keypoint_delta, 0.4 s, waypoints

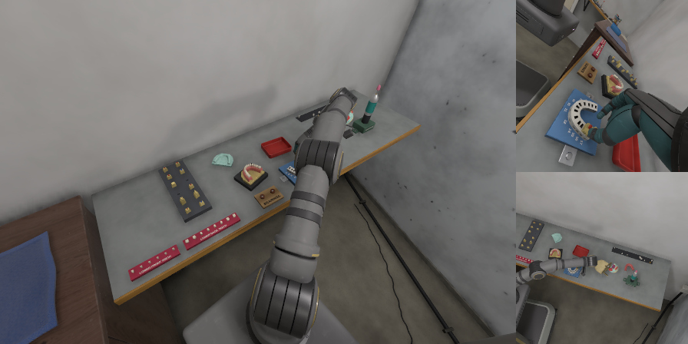R 154 553 574, -1 100 -1, -95 -2 -32, 12, tips 13 22 104, 13 56 105, 5 37 61. Base. Head -39 48. Camera 608, 0 74 67, 100 0 0

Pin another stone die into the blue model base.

R342473491492500518494500512t500500500i500500500m500500500 B500500500
